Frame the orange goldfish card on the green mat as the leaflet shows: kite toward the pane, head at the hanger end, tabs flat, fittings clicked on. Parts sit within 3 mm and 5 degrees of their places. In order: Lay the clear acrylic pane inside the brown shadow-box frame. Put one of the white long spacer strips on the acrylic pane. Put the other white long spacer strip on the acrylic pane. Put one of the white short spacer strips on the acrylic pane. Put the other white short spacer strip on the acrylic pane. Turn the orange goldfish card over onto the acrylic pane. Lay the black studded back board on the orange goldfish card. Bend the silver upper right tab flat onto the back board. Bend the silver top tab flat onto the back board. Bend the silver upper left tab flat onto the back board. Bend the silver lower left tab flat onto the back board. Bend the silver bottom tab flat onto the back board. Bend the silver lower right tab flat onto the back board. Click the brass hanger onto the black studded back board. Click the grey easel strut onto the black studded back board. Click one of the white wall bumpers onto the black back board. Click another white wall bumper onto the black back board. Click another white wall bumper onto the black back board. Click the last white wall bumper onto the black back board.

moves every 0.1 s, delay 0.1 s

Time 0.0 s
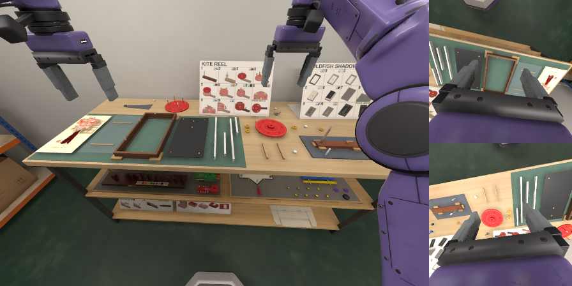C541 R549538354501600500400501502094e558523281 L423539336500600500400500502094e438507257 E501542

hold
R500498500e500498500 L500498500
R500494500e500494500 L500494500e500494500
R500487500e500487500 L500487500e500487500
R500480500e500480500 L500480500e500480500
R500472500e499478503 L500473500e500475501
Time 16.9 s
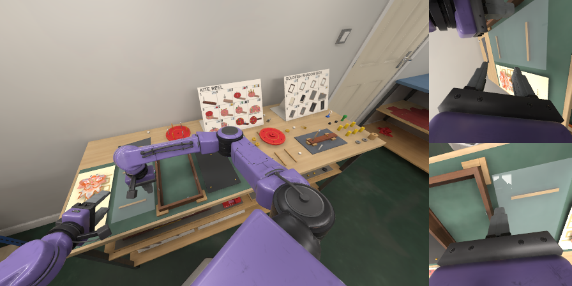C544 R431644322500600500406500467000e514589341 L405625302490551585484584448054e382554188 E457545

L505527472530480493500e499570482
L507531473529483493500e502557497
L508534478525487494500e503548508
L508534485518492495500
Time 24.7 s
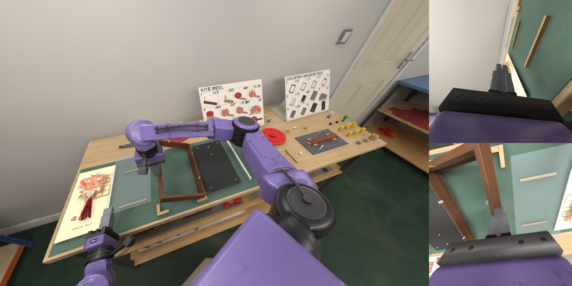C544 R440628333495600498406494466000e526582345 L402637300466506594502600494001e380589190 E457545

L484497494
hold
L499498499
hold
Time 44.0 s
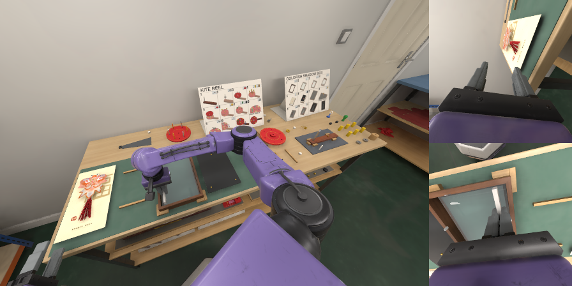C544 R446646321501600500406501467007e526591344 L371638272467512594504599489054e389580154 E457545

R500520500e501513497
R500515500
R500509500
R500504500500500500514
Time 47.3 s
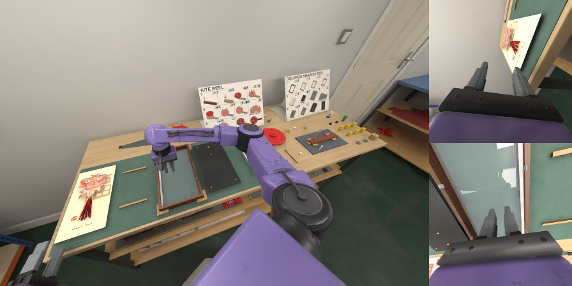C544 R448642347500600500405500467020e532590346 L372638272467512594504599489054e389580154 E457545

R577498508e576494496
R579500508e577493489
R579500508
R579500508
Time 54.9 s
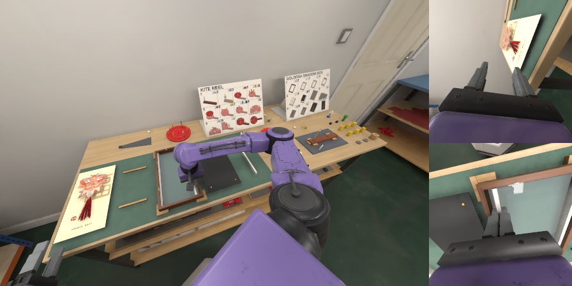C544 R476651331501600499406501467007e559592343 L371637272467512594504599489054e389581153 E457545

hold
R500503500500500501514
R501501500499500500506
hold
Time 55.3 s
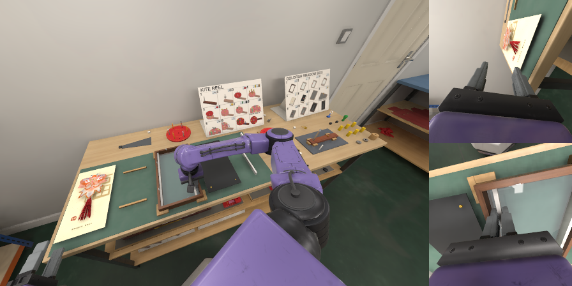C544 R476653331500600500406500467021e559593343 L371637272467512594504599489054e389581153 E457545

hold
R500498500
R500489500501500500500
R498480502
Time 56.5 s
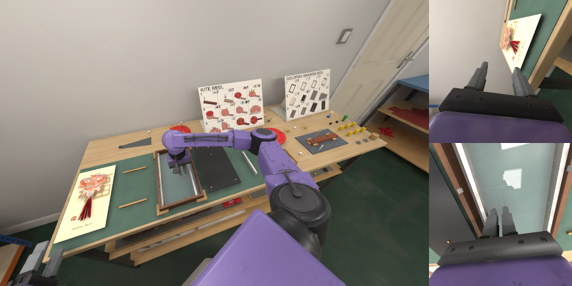C544 R460651350501600499406501467013e545594345 L371638272467512594504599489054e389581153 E457545

R513506510
R514502505
R512501504
R510500504
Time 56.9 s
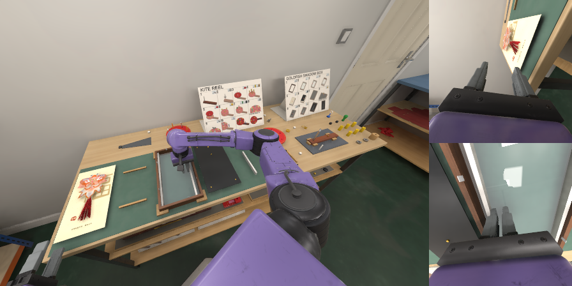C544 R464653353500600500406500467013e547595345 L371637272467512594504599489054e389581153 E457545

R507500503
hold
hold
hold
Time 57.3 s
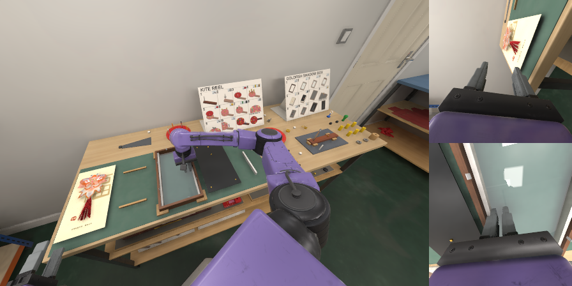C544 R466653354500600500406500467013e549594345 L371637272467512594504599489054e389581153 E457545

hold
R501500500
R502500501
R503500501
R503500501
hold
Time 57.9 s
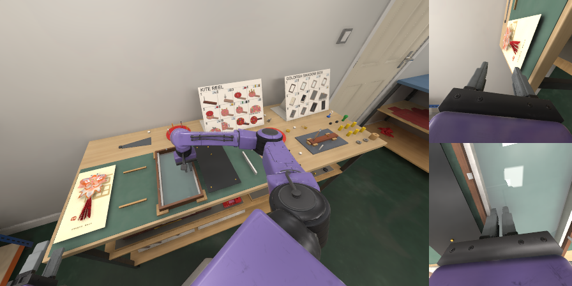C544 R467653355500600500406500467013e550594345 L371637272467512594504599489054e389581153 E457545

hold
hold
R496497499
R492491497
R493475497
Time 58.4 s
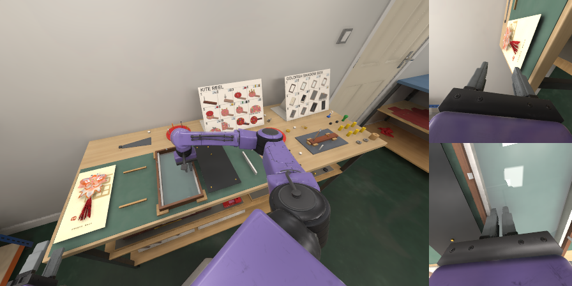C544 R467653355500600500406500467013e550594345 L371637272467512594504599489054e389581153 E457545

R502462498500500500507e503485503
R525462501e525483500
R549471503e547485494
R568484506
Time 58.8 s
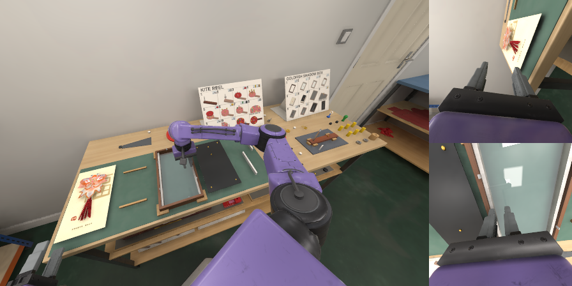C544 R467643354500600500406500467020e551590345 L372638272467512594504599489054e389581153 E457545

R578493506
R582498506
R583500506
R584500505
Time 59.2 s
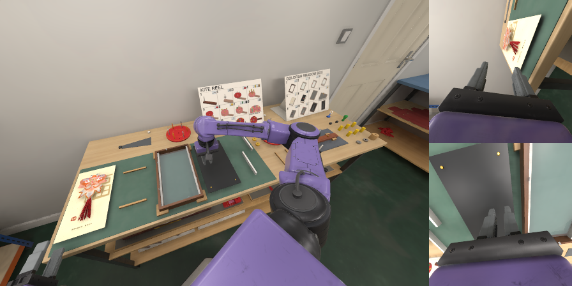C545 R495639356500600501406500467020e574584339 L371638272467512594504599489054e389581153 E457545

R584500506
R584500506
R582501506e544465445
R574505505500500500500
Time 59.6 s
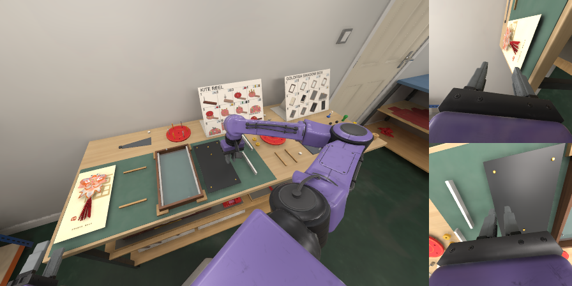C544 R523639358500600500406500467020e595573323 L371638272467512594504599489054e389581153 E457545

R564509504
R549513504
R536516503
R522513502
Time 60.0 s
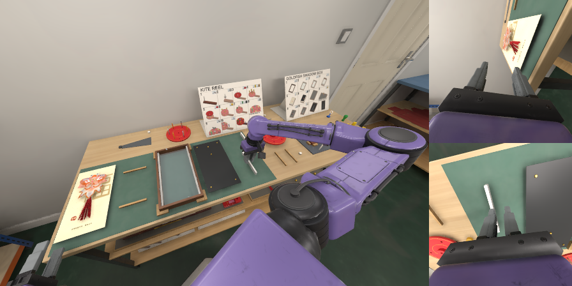C544 R543642360500600500406500467020e605564308 L371637272467512594504599489054e389581153 E457545

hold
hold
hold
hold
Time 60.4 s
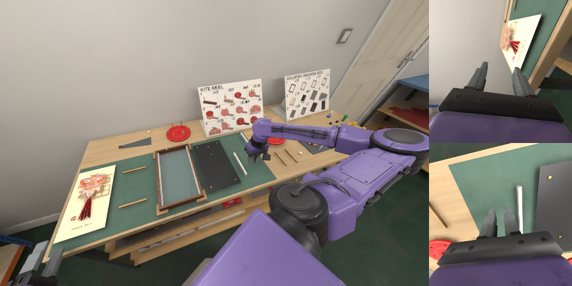C544 R547645360500600500406500467020e606563305 L371637272467512594504599489054e389581153 E457545

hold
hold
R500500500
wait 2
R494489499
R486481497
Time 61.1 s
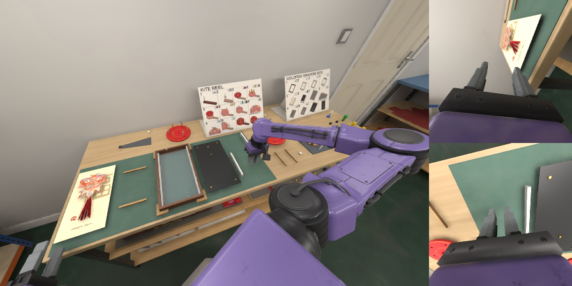C544 R548645360500600500406500467020e606563305 L371637272467512594504599489054e389581153 E457545

R472484493500501500500
R461497490
R460510490
R467516492
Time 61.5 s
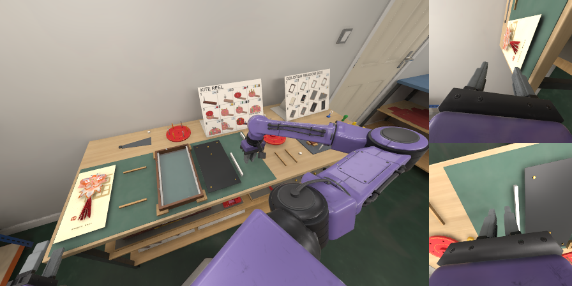C544 R540640358500600500405500468020e604564309 L371637272467512594504599489054e389581153 E457545

R480513495
hold
hold
hold
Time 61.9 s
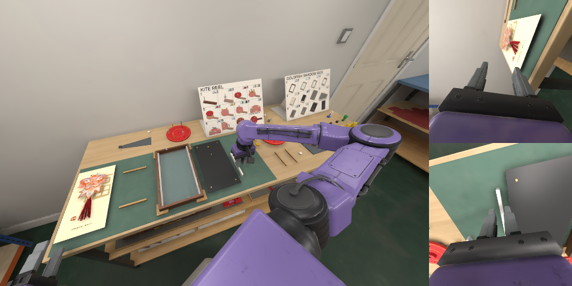C545 R532645356500600500405500468020e601567315 L371637272467512594504599488054e389581153 E457545

hold
hold
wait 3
R500510501
R499519502
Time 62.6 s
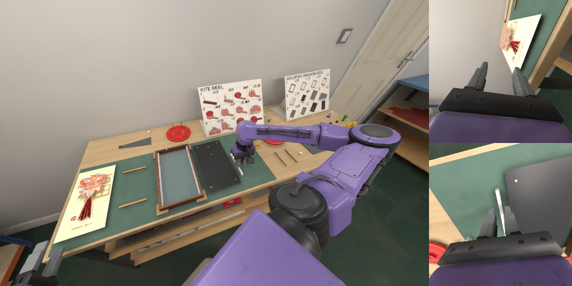C544 R531645356500600500405500468020e601567315 L371637272467512594504599489054e389581153 E457545

R499526501
R499525501
R500518500
R500509500500501500500
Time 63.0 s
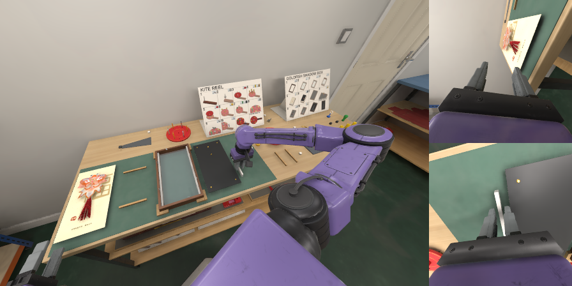C544 R531651356500600500405500468020e600569317 L371637272467512594504599489054e389581153 E457545

hold
hold
hold
R500500500500500500480
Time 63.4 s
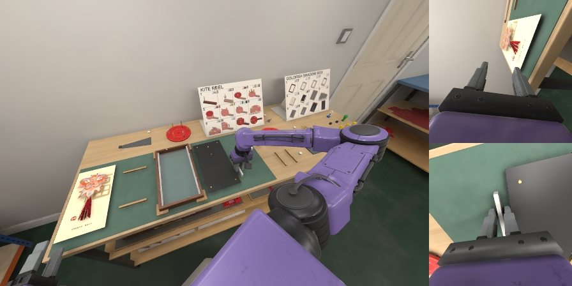C544 R531654356500600500405500469020e600570318 L371637272467512594504599489054e389581153 E457545

hold
hold
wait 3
R500487500
R499474499500499500500
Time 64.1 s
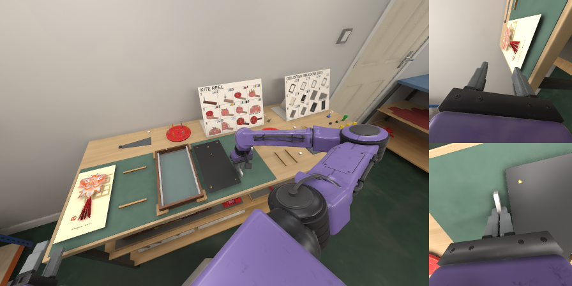C544 R531654356500600500405500469007e599570318 L371637272467512594504599489054e389581153 E457545

R494461496500495500500
R485457491500489500500
R468466482500477500500
R451479473499465500500
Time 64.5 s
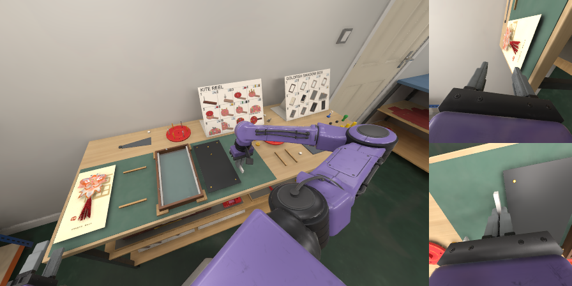C544 R529644355500600500407500464007e601568316 L371637272467512594504599489054e389581153 E457545

R439492466499456500500
R433497463500452500500
R432500462500451500500
R432500462500451500500
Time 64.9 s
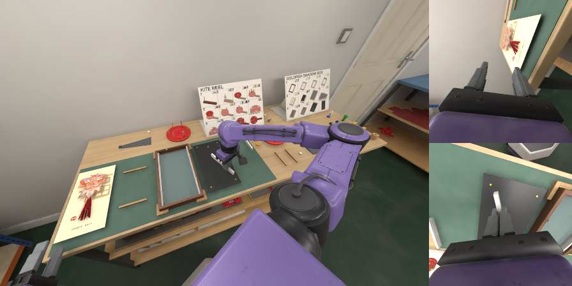C544 R511638345500600500432500427007e592575326 L371637272467512594504599489054e389581153 E457545

R432500462500451500500e436533538
R434500463500453501500
R440502466500460501500
R449505471500469501500
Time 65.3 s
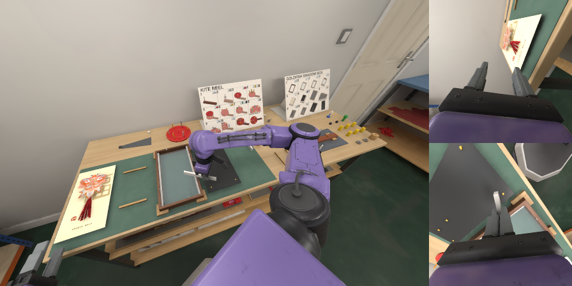C544 R488639333501600500483500401007e571586340 L371638272467512594504599489054e389581153 E457545

R460509477500480501500
R470511482500489501500e465515504
R482509489e480512501
hold
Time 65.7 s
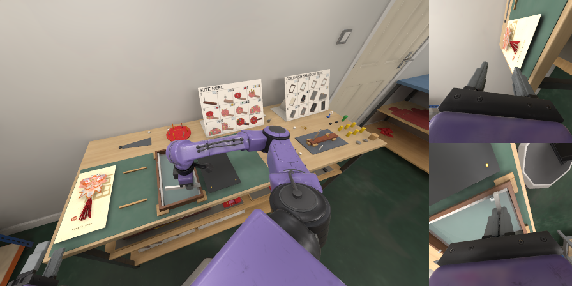C544 R474641325501600500512500401007e554592345 L371638272467512594504599489054e389581154 E457545

hold
R500500500
hold
hold
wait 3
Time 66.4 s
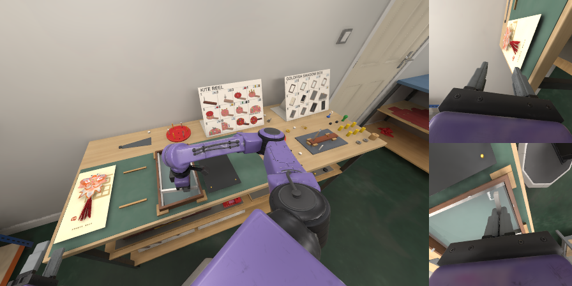C544 R470642323500600500514500401007e551594345 L371638272467512594504599489054e389581153 E457545

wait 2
R500508500
R499515500
R499522500
R499522500500499500500
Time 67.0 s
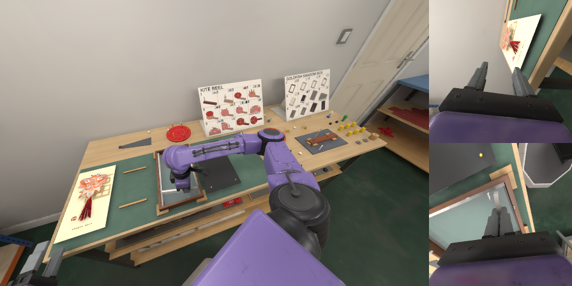C544 R470645323500600500513500401007e551594344 L371638272467512594504599489054e389581153 E457545

R499517499500495500500
R500511498500490500500
R501507497500487500500e500507498
R502505497500486500500e501506498
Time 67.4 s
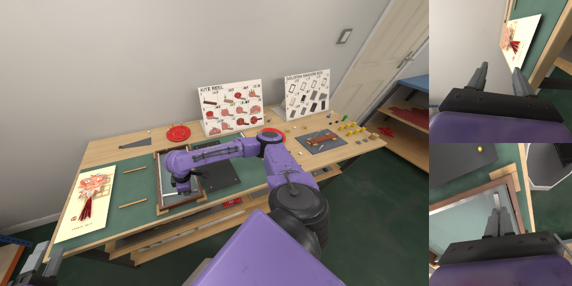C544 R470651322500600500520500402007e551597344 L371638272467512594504599489054e389581153 E457545

R502506497500489500500e502506498
R501505499500492500500e501505498
R500504499e500503499
R500502500500499500515
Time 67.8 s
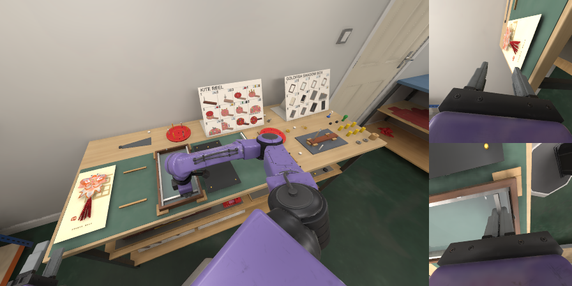C544 R470653322501600500532500405007e551599343 L371638272467512594504599489054e389581153 E457545

R500501500500500500506
hold
hold
R500498500
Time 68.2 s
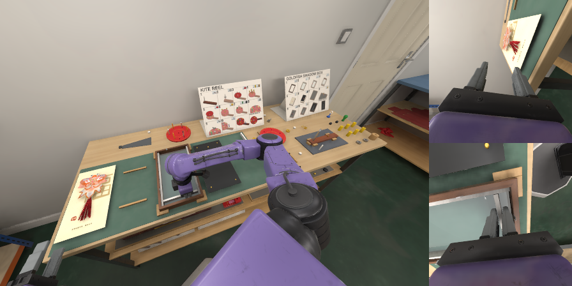C544 R470653322501600500533500406013e551599343 L371638272467512594504599489054e389581153 E457545

R500489500
R499480501
R494478505
R487483510
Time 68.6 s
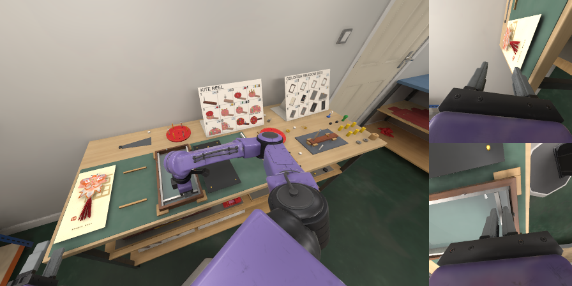C544 R470650322500600500533500406013e551598343 L371638272467512594504599489054e389581153 E457545

R481494514e485503501
R478504516
R479515513
R484522507
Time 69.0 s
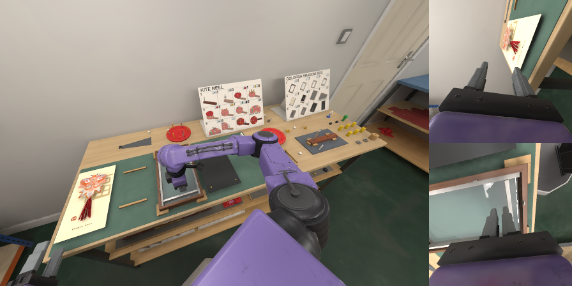C544 R464647326501600500533499406013e547597344 L371638272467512594504599489054e389581153 E457545

R492519497
R500513488
R504505483
R506502482e504504499
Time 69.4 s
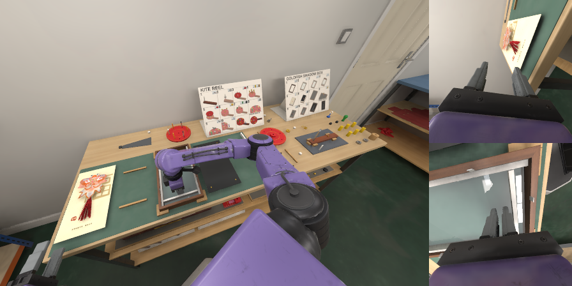C544 R461653326501600500533499406013e543600343 L371638272467512594504599489054e389581153 E457545

R506501483
R506500484
R504500489
hold
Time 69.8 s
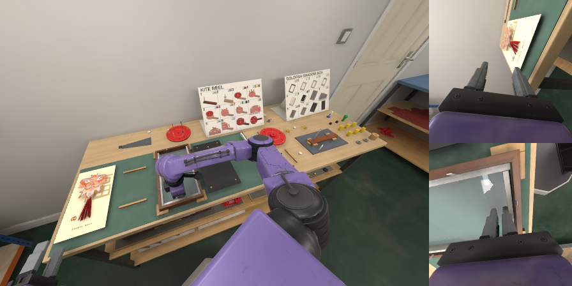C544 R463653320500600500533500406013e544601343 L371638272467512594504599489054e389581153 E457545

hold
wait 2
R499497504
R498492509
R498477510
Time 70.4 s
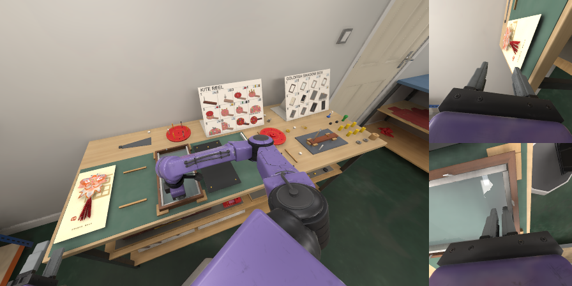C544 R463653319501600500533500406012e544601343 L371638272467512594504599489054e389581153 E457545

R503464510500502501507e504482505
R516462518500509501500e520478505
R532469530500518500500e538478502
R546482542500525500500e555478497
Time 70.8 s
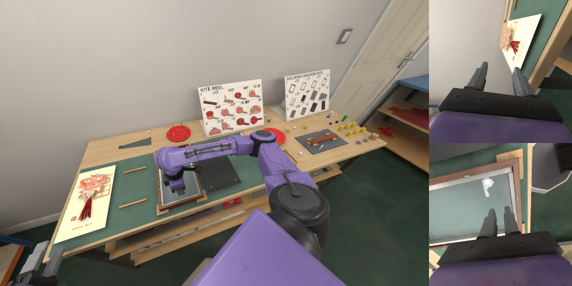C544 R464646322500600500532500405020e546595344 L371638272467512594504599489054e389581153 E457545

R554492549500529499500e561480491
R558498552500531499500e564481485
R559500553500532499500
R559500553500533499500
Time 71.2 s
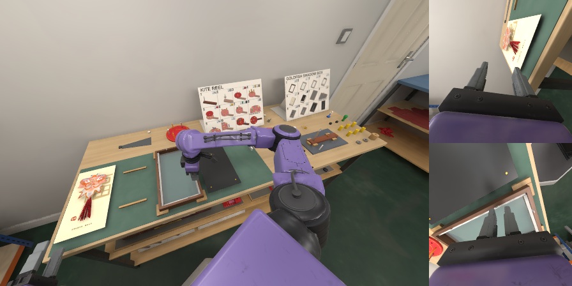C544 R481639338500600500499500400020e565588342 L371637272467512594504599489054e389581153 E457545

R559500554500533500500
R559500554500532500500
R559500554500532500500
R559499553500532499500
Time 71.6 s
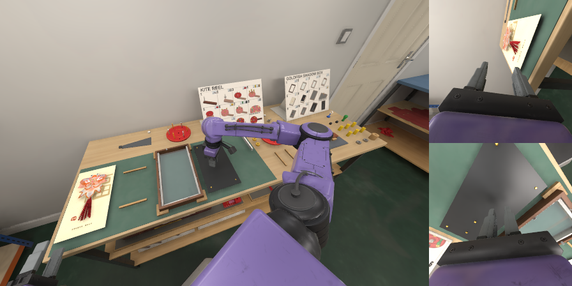C544 R501639356500600500462500408020e582580335 L371637272467512594504599489054e389581153 E457545

R558499553500532499500
R559500553501532499500
R559500554501532500500
R559500554501532500500
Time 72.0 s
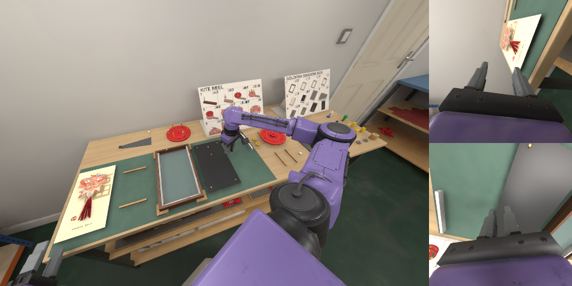C544 R521639374500600499430499428020e590576328 L371637272467512594504599489054e389581153 E457545

R557501552500531500500
R551505547500526500500
R543509539501519499500
R533514530501512499500
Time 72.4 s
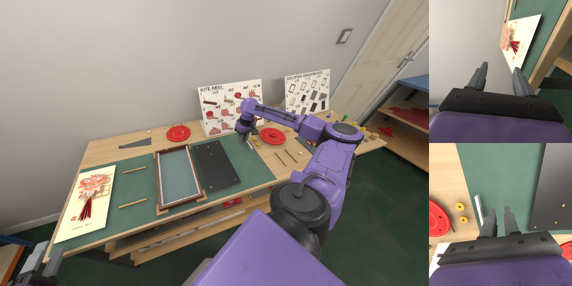C544 R540640392499600499409499458020e592575327 L371637272467512594504599489054e389581153 E457545

R524516522
R514512513
R506507506
hold
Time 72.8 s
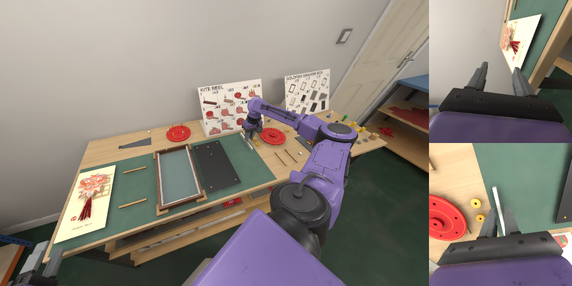C544 R550645401500600499405500468020e590576328 L371637272467512594504599489054e389581153 E457545

hold
hold
hold
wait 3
R501509497
